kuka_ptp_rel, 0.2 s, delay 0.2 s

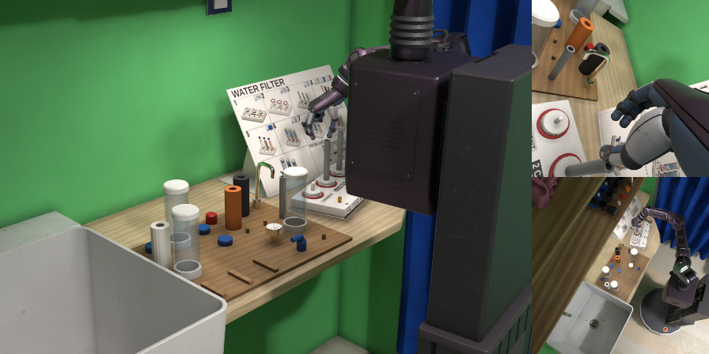R joints 87 76 -102 68 130 -54 -70, 485 -455 178, 5 -3 -100, 71 70 1, 30, tips 13 18 105, 20 60 105, 5 61 105, -8 34 55, -18 33 49. Torso joints 720. Base. Camera -425 1012 733, 55 -75 -36, -81 -59 0

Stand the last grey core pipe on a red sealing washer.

PTP_REL {A1 3.50, A2 -1.18, A3 -4.45, A4 5.57, A5 -0.02, A6 1.48, A7 -2.79}
SET_torso({t1 -2.3})
